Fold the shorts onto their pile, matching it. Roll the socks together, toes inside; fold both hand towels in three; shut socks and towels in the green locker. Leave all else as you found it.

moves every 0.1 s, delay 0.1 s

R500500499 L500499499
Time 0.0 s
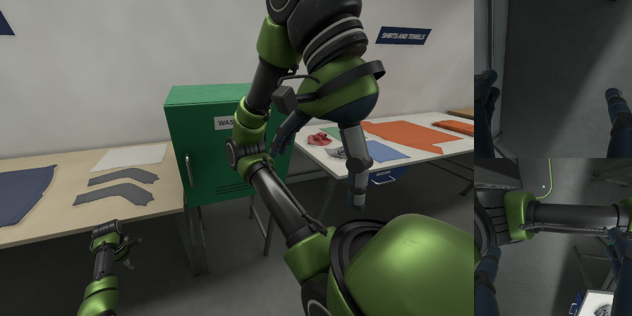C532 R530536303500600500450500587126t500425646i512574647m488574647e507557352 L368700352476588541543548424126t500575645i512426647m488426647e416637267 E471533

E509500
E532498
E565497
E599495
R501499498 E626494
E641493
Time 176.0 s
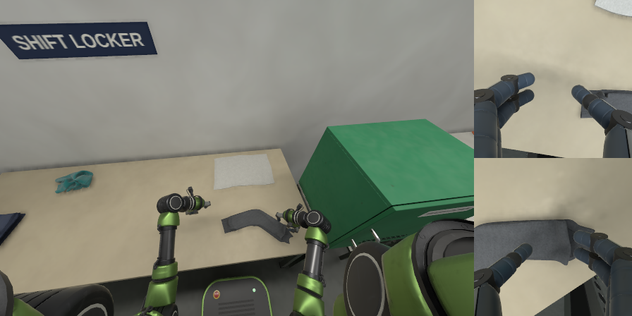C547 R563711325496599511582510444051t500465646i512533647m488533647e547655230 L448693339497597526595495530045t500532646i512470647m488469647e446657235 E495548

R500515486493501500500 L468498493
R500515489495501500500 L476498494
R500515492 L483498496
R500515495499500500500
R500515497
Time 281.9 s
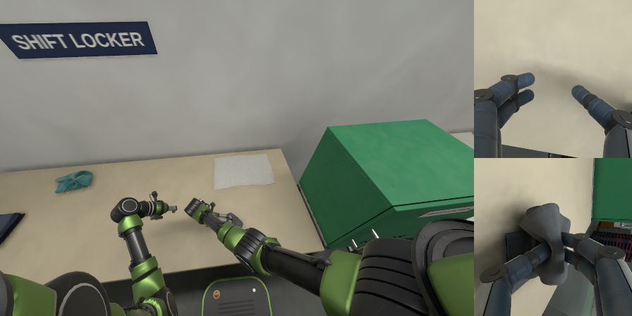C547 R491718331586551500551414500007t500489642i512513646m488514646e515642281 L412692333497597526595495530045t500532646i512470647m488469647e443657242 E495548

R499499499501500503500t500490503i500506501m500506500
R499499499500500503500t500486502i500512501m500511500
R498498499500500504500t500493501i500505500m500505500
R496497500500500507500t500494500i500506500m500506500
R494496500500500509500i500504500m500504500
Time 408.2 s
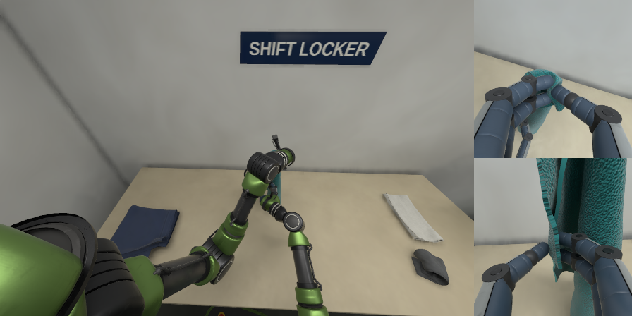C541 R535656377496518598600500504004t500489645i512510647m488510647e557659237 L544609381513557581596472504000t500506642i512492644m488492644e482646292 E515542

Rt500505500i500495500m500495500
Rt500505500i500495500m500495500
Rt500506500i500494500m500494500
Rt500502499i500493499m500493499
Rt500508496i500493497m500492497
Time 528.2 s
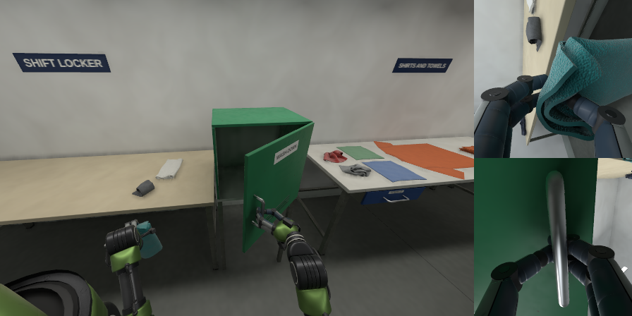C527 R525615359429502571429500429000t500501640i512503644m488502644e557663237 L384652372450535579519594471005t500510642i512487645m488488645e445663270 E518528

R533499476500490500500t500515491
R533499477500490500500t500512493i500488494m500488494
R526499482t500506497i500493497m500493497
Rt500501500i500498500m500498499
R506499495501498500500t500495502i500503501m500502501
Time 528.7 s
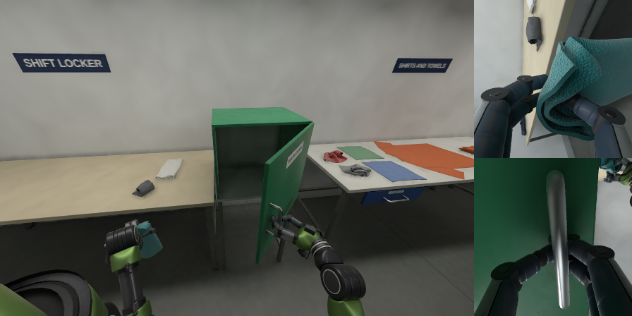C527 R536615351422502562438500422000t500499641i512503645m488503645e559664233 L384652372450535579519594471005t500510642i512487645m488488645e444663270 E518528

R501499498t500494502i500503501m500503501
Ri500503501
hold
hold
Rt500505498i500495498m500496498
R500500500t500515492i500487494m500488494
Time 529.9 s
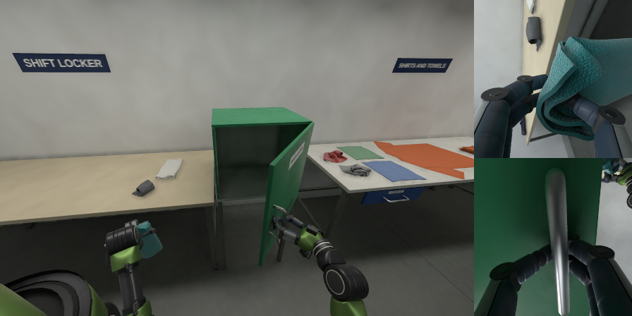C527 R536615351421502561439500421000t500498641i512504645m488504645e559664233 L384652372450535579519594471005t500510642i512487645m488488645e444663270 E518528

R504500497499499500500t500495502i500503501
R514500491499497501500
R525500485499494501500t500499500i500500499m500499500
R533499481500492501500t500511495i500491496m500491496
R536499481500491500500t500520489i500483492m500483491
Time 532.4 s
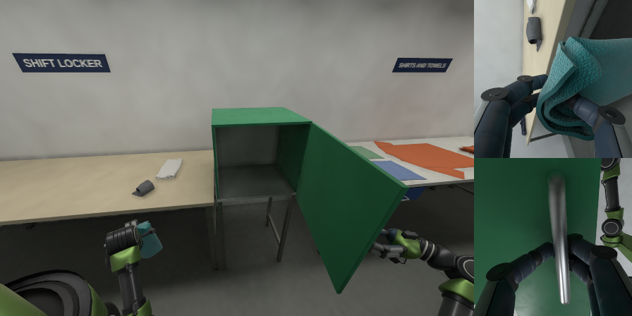C527 R606615334401501511489499401000t500496643i512506645m488505645e599647258 L384652371450535579519594471005t500510642i512487645m488488645e444663270 E518528

R539500504500491499500t500520487i500483491m500483491
R535499504501492499500t500512493i500490495m500489494
R523499503t500504498i500495498m500495498
Rt500497501i500501500m500501500
Rt500493503i500504502m500504502
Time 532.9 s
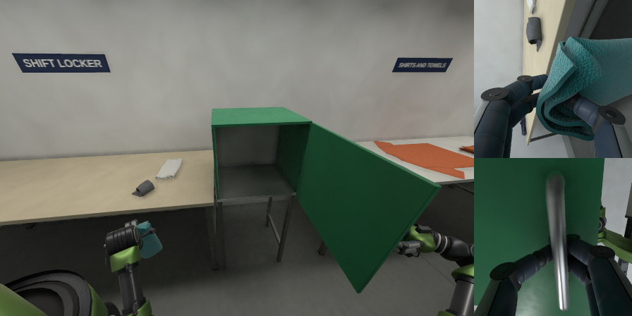C527 R618615335400502501499500400000t500498641i512504645m488503645e609637264 L383652371450535579519594471005t500510642i512487645m488488645e444663269 E518528

R500499498500500500500
hold
Rt500498501
Rm500501500 L504497500
R499499499t500497501i500502500m500503500 L510493502501501501500
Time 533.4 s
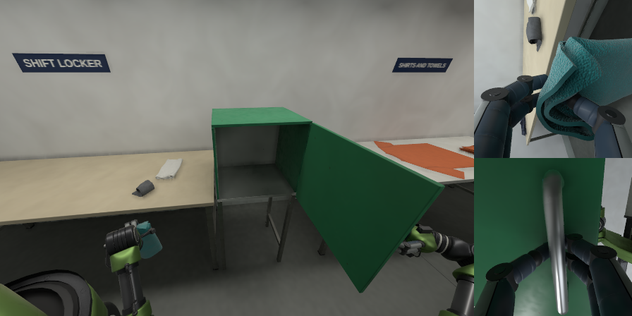C527 R618615335400502501499500400000t500493643i512507646m488506646e609637264 L384652371450535579519594471005t500510642i512487645m488488645e444663270 E518528

Rt500492502i500507501m500507501 L516490503
Rt500495502i500504501m500505501 L518489504502501501500
Rt500492501i500508500m500508500 L519489504502501501500
Rt500498500i500502500m500503500 L518489504502501501500
Rt500494500i500507500m500507500 L518488504502502501500
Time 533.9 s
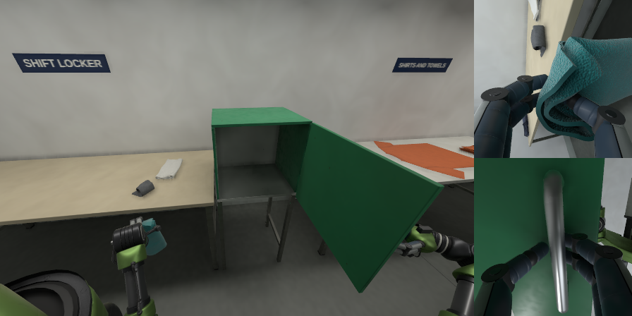C527 R618615335400502501499500400012t500485645i512514647m488514647e609637264 L391648373451533581517594472005t500510642i512487645m488488645e445663270 E518528

Rt500498500i500502500m500502500 L518488504502502501500
Rt500493500i500507500m500507500 L518488505502501501500
Rt500498500i500501500m500502500 L519489505502501501500
Rt500493500i500507500m500507500 L519488504502501501500
Rt500499500i500502500m500502500 L519489504502502501500
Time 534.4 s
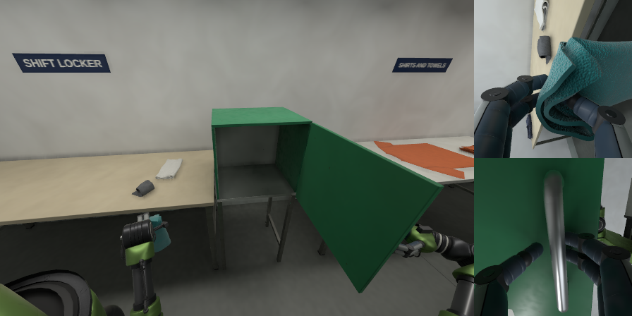C527 R618615335400502501499500400024t500479645i512520647m488520647e609637264 L399643375452530582515595475005t500510642i512487645m488488645e447663270 E518528

Rt500493500i500507500m500508500 L518489504502502501500
Rt500499500i500502500m500502500 L518489504502501502500
R501499499t500493500i500507500m500508500 L519488504502501502500
R502499499t500499500i500502500m500501500 L522488504502501501500
R507499499500501500500t500494500i500506500m500505500 L526487505502503501500
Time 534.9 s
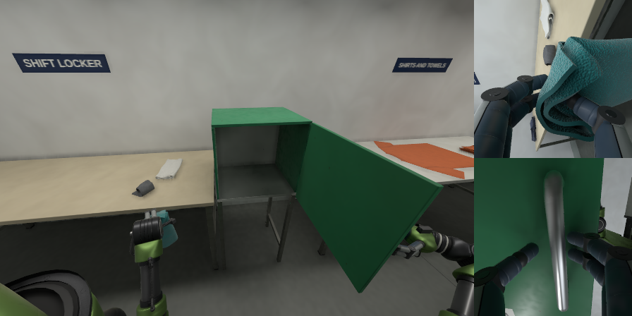C527 R619615335400502501499500400038t500472646i512527647m488527647e609636264 L407639378452527584513596477005t500510642i512487645m488488645e448663271 E518528

R510499499500502500500t500499500i500501500m500501500 L531487504503504501500
R515499499500503500500t500496500i500504500m500504500 L536486504504505501500
R518499499500503500500t500499500i500501500m500502500 L540485504504506502500
R520499498500504500500t500497500i500503500m500503500 L543485504504506502500
R521499498500504500500t500499500i500501500m500501500 L544485504503506502500
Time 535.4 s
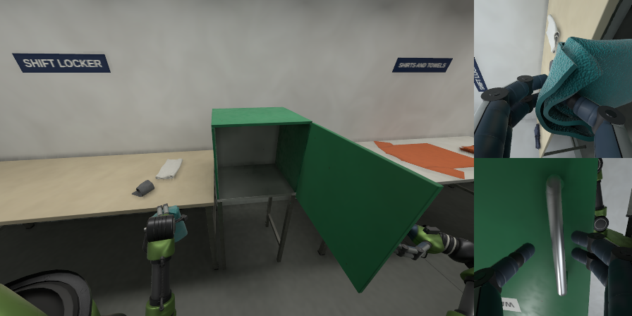C527 R625615335400501505495500400045t500468646i512530647m488531647e613634264 L422633380458522588509598481005t500510642i512487646m488488645e450663272 E518528

R521500495500504500500t500497500i500503500m500503500 L544486504503507501500
R520500491500504499500t500499500i500501500m500501500 L545486503503507501500t500492497
R518502481498507497500t500497500i500503500m500503500 L547487502504506501500
R517504471496511495500t500499500i500501500m500501500 L550489500504505501500
R515506460494514493500t500497500i500503500m500503500 L554491498504505501500m500508497
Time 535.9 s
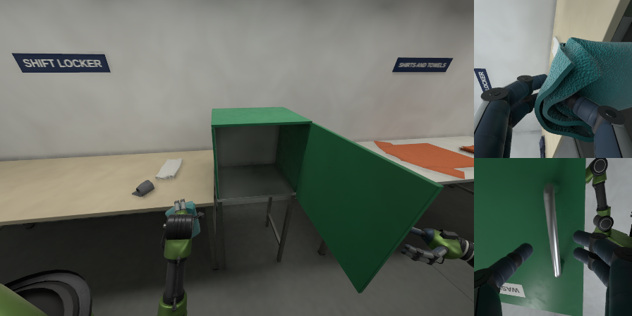C527 R633616330401504514486498401050t500466646i512533647m488533647e616634259 L442628381465517592506599484005t500510642i512487646m488488645e454663273 E518528

R515508452493515493500t500499500i500502500m500502500 L556493497503505501500
R514509447493516492500t500497500i500503500m500503500 L557494496503505501500
R513510446493516492500t500499500 L556494497503505501500
R513509446493516492500t500497500i500503500m500503500 L556494496503505501500
R512509447493516492500 L556494496503505501500
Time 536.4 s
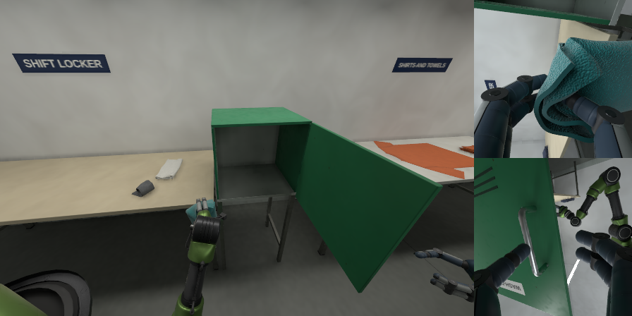C527 R640620310408517535463491407056t500463646i512536647m488536647e611644244 L466625381470512595504599488005t500510642i512487646m488488645e459662274 E518528

R509507459495512494500 L544496497
R505504475 L525497498501503500500t500492497
hold
hold
hold
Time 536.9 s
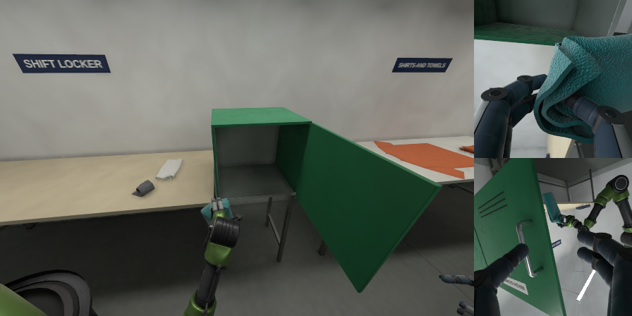C527 R643623300413524544453489412059t500461646i512538647m488537647e609647238 L477624380474511596503599490005t500509642i512487646m488488645e462662275 E518528

hold
hold
hold
R498498500 L498500499
R497498500 L497500500
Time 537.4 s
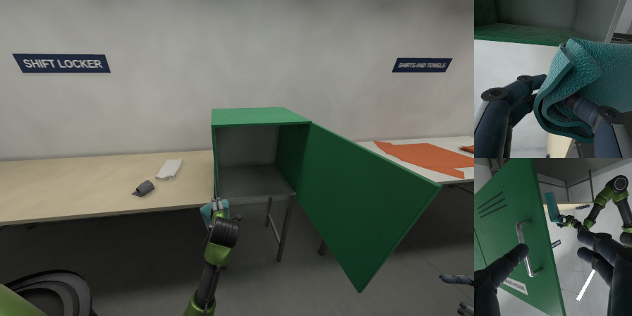C527 R643623300413524543453489412059t500461646i512538647m488537647e609647238 L477624380474511596503599490005t500509642i512487646m488488645e462662275 E518528

hold
L497500499
L498500499
hold
hold
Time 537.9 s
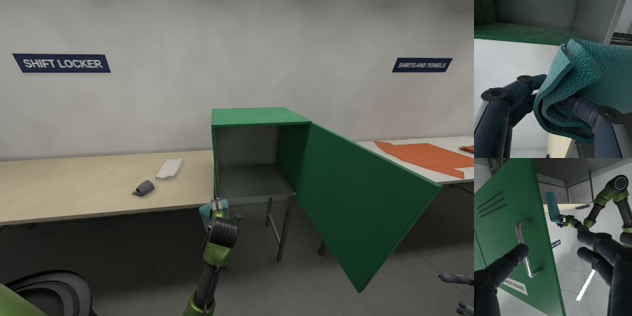C527 R643622300413524543453489412059t500461646i512538647m488537647e609647238 L477624380474511596503599490005t500509642i512487646m488488645e462662275 E518528

hold
hold
hold
hold
hold
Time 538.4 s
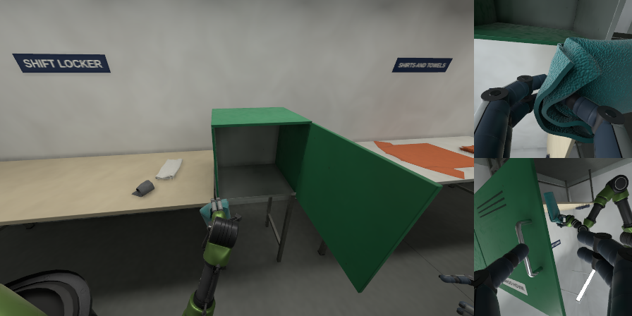C527 R643622300413524543453489412059t500461646i512538647m488537647e609647238 L477624380474511596503599490005t500509642i512487646m488488645e462662275 E518528

hold
hold
hold
hold
hold
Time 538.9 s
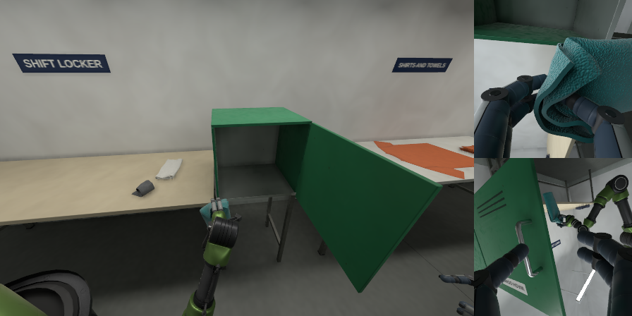C527 R643622300413524543453489412059t500461646i512538647m488537647e609647238 L477624380474511596503599490005t500509642i512487646m488488645e462662275 E518528

hold
hold
hold
hold
hold
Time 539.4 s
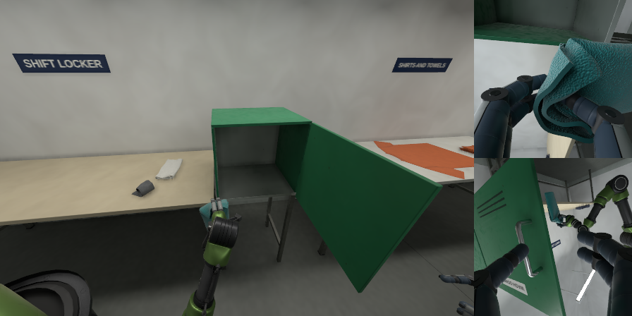C527 R643622300413524543453489412059t500461646i512538647m488537647e609647238 L477624380474511596503599490005t500509642i512487646m488488645e462662275 E518528

hold
hold
hold
hold
hold
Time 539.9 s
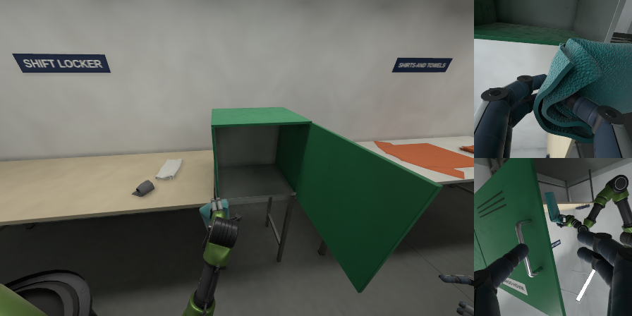C527 R643622300413524543453489412059t500461646i512538647m488537647e609647238 L477624380474511596503599490005t500509642i512487646m488488645e462662275 E518528

hold
hold
hold
hold
hold
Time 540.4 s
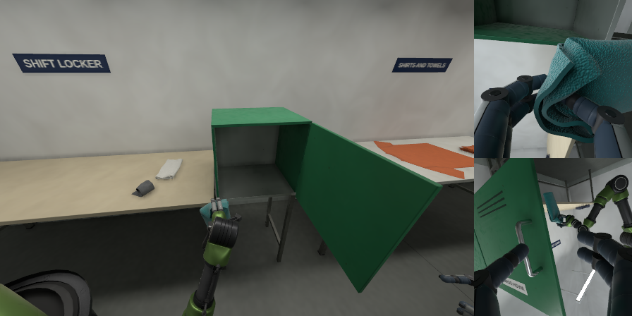C527 R643622300413524543453489412059t500461646i512538647m488537647e609647238 L477624380474511596503599490005t500509642i512487646m488488645e462662275 E518528

hold
hold
hold
hold
hold
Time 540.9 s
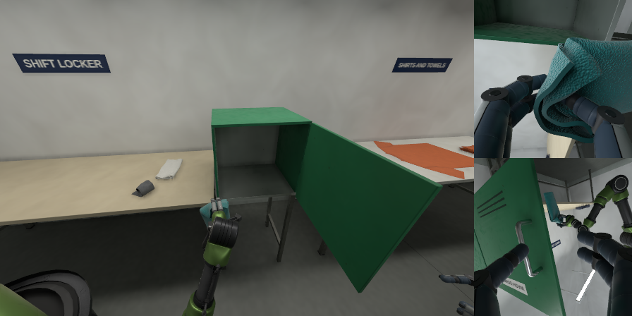C527 R643622300413524543453489412059t500461646i512538647m488537647e609647238 L477624380474511596503599490005t500509642i512487646m488488645e462662275 E518528

hold
hold
hold
hold
hold
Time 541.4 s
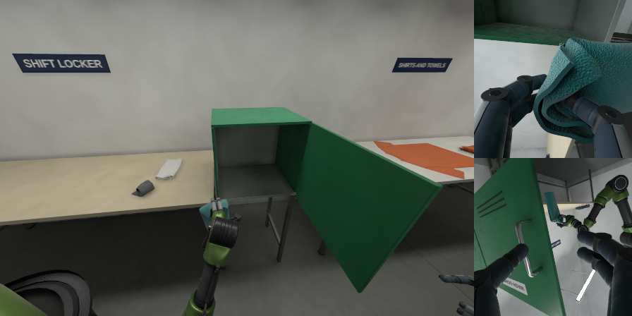C527 R643622300413524543453489412059t500461646i512538647m488537647e609647238 L477624380474511596503599490005t500509642i512487646m488488645e462662275 E518528

hold
hold
hold
hold
hold
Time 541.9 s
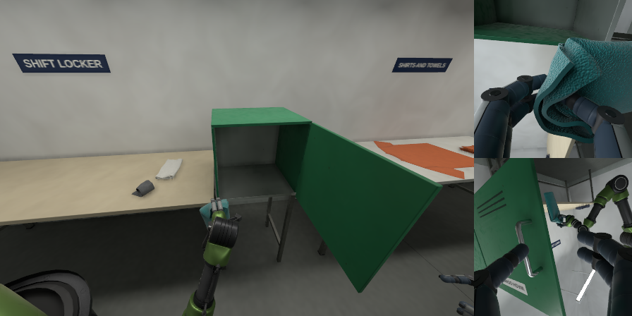C527 R643622300413524543453489412059t500461646i512538647m488537647e609647238 L477624380474511596503599490005t500509642i512487646m488488645e462662275 E518528

hold
hold
R499497499 L499497499
R499491499e500492500 L499492499e501492501
R499482499e500483500 L499483499e501483501
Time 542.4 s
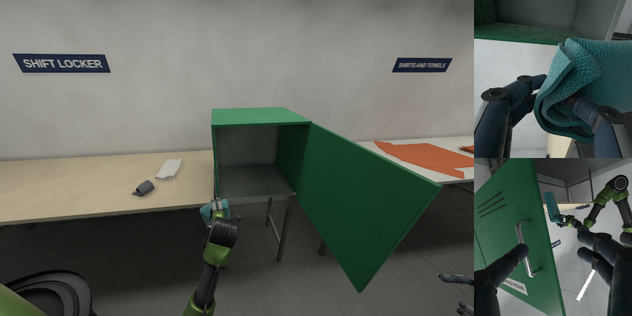C527 R643622300413524543453489412059t500461646i512538647m488537647e609647238 L477623380474511596503599490005t500509642i512487646m488488645e462662275 E518528

R499473499e501475501 L499474499e501475502
R498467499e502471501 L498467499e503472505
R498468499e502472501 L498468499e502472504
R499470500e501472501 L499470500e502473503
R499473500e500473501 L499473500e501473501
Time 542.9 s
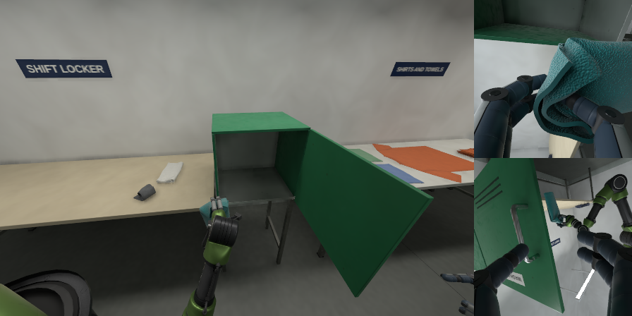C527 R643621300413524543453489412059t500461646i512538647m488537647e610646238 L477622380474511596503599490005t500509642i512487646m488488645e462661276 E518528

R499473500e500473500 L499473500e500473500
R498474499e499473500 L499474499e500473499
R498478499e498474500 L499478499e498474496
R498486499e498482500 L499486499e498482496
R499493499
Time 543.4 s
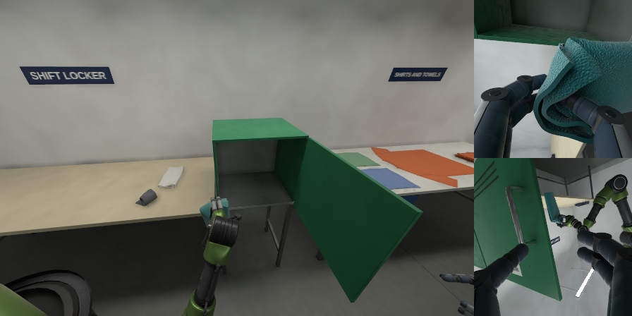C527 R643622300413524543453489412059t500461646i512538647m488537647e609647238 L477623380474510596503599490005t500509642i512487646m488488645e462662275 E518528

hold
hold
hold
L498499499
hold
B502500499
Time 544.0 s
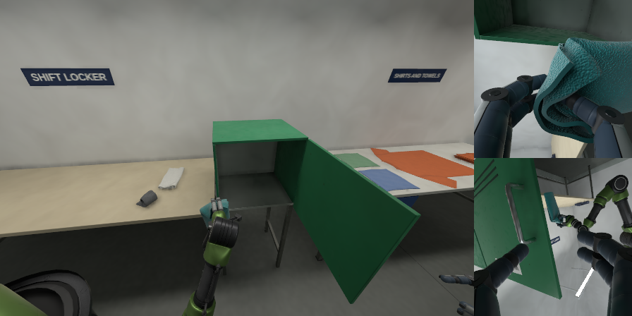C527 R643622300413524543453489412059t500461646i512538647m488537647e609647238 L477624380474511596503599490005t500509642i512487646m488488645e462662275 E518528

B508499497
B519497493
B531495489
B542494485
B550493483
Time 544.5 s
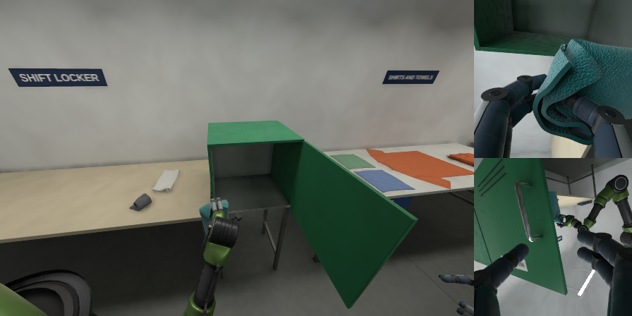C527 R643622301413524544453490412059t500461646i512538647m488537647e610647239 L477624381474510596503599490005t500509642i512487646m488488645e462662276 E518528

B555492481
B558491479
B558491479
B555492480
B550492482
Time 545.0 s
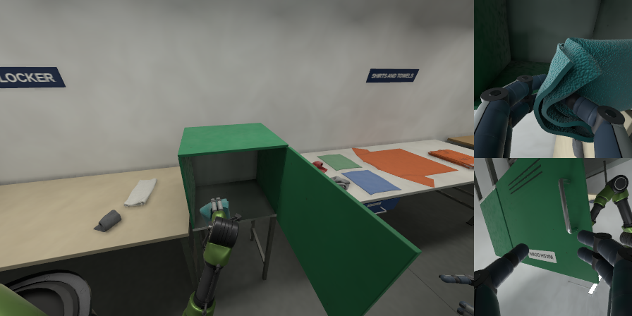C527 R643622300413524543453489412059t500461646i512538647m488537647e609647238 L477624380474511596503599490005t500509642i512487646m488488645e462662274 E518528

B543493484
B534495488
B523497492
B511499496
hold
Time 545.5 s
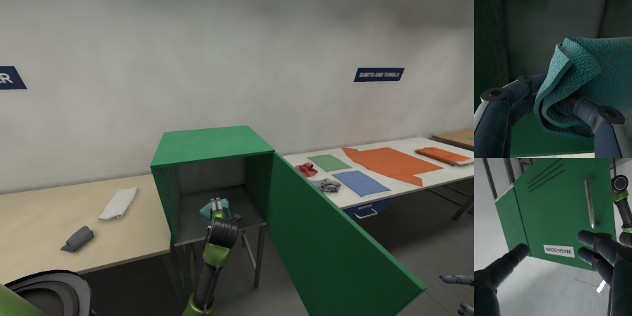C528 R642622299413524543453489412059t500461646i512538647m488537647e608647236 L476624379474511596503599490005t500509642i512487646m488488645e461662273 E518528

hold
hold
hold
hold
hold
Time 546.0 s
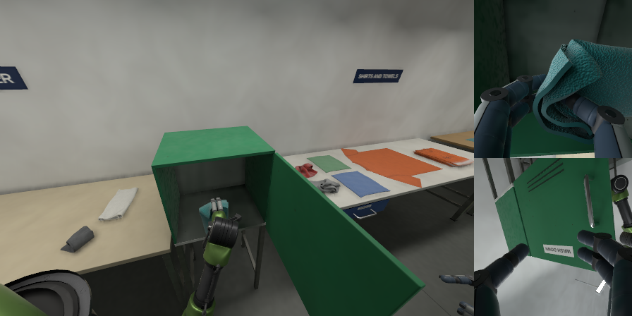C527 R643622300413524543453489412059t500461646i512538647m488537647e609647238 L477624380474511596503599490005t500509642i512487646m488488645e462662275 E518528

hold
hold
hold
Li500509497
hold
